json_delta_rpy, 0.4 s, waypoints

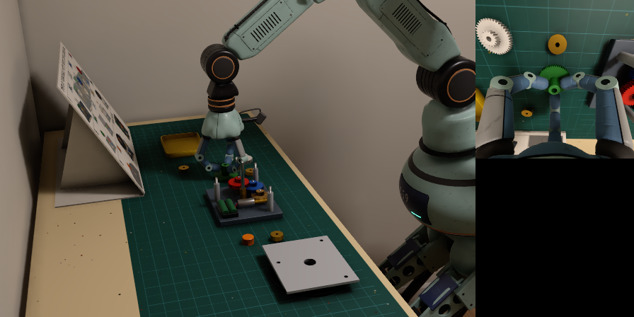R 514 1 20, -1 0 -100, 47 88 0, 21, tips 0 -20 132, 16 9 132, -15 9 132. Base. Camera 779 1306 621, -20 -90 -40, -97 23 -3

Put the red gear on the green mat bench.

{"arm": {"position": {"x": -0.4, "y": 0.9, "z": 10.1}, "rotation": {"roll": -0.3, "pitch": -0.2, "yaw": 0.4}, "grip": 0.17, "thumb": {"thumb_x": 0.0, "thumb_y": 0.5, "thumb_z": -0.1}, "index": {"index_x": 0.7, "index_y": 0.3, "index_z": 0.0}, "middle": {"middle_x": -2.3, "middle_y": 1.2, "middle_z": 0.0}}, "base": {"forward": -0.1, "left": 0.0, "turn_left": 0.0}}
